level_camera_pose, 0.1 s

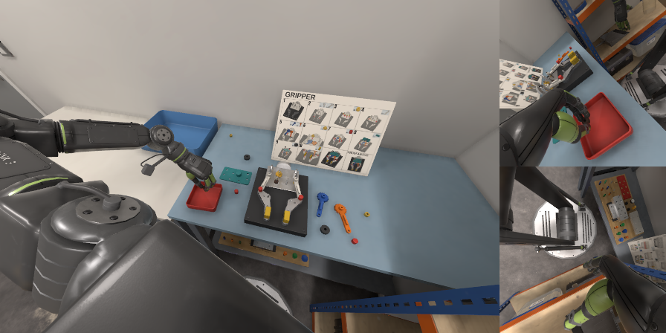R 202 669 -231, 18 76 -63, -23 65 72, 96, tips 15 -12 123, 21 106 124, 4 106 125, -13 107 122, -28 104 102. L -169 513 347, 1 100 -1, -97 1 24, 8, tips 15 -36 124, 24 -58 125, 6 -59 125, -10 -43 56, -22 -41 51. Base. Head 33 49. Camera 1424, 0 76 65, 100 0 0
R551667192518576437477565572096t500500500i500500500m500500500r500500500l500500500 L458628337501600499403501524008t500500500i500500500m500500500r500500500l500500500 B500500500 E500500

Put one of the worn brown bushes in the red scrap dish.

L458630337500600500403500524000t499493498i499504499m501503499l501501501
